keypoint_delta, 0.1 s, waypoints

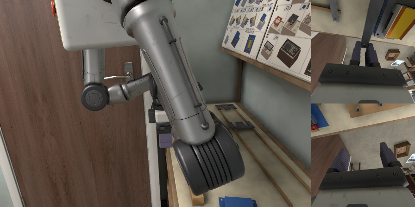R 11 362 674, 0 100 0, 2 0 -100, 77. L 62 375 918, -4 100 0, 2 0 -100, 15. Base. Camera 489, -2 34 94, 100 5 0

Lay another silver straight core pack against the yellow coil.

R500500501502500500500500500 L493500411509501509510502479 B500500500
